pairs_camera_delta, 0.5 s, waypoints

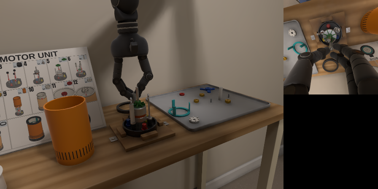R -26 -10 594, 8 94 32, -98 13 -14, 2, tips 0 -13 177, 15 15 178, -15 9 178. Base. Camera 307, -7 -94 -32

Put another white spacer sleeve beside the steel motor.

position x=+1 y=+14 z=+5 rotation rx=+0.1 ry=-0.1 rz=+0.3 grip=-2 thumb thumb_x=+0 thumb_y=+1 thumb_z=+0 index index_x=+0 index_y=-1 index_z=+0 middle middle_x=+0 middle_y=+1 middle_z=+1 | base forward=+0 left=+0 turn_left=+0.0
